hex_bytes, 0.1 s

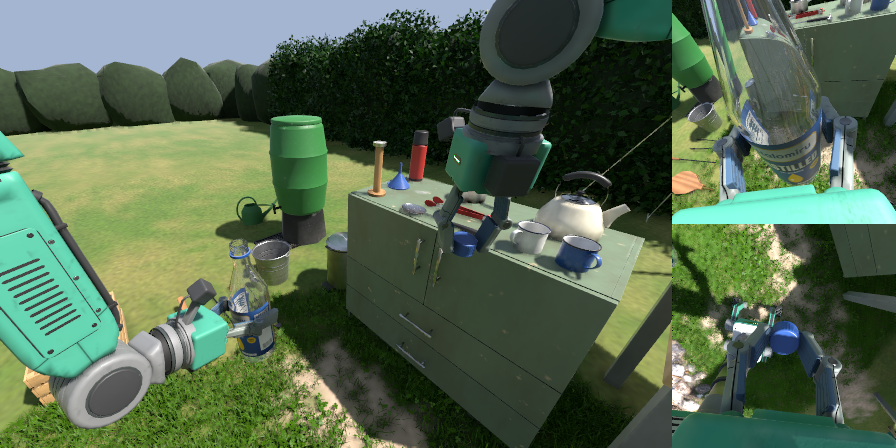R 161 177 295, 0 99 14, 100 0 0, 31. L -142 351 359, 54 29 79, 83 0 -56, 64. Base. Head 0 27. Camera 567, 0 46 89, 100 0 0

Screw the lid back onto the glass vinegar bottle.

8007E87FC7F58007FED0C7FA7EF7F580080080088D82C7AE7DC800800
